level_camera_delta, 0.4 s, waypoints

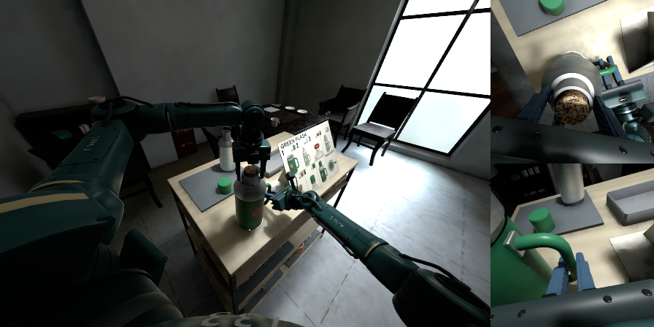R 94 500 488, -56 49 67, 77 1 64, 13. L 17 349 426, 0 100 1, 99 0 13, 67. Base. Head 33 35. Camera 1447, 0 58 82, 100 0 0

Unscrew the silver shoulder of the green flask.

R500500500500500500487 L500500500500602500500 B500500500
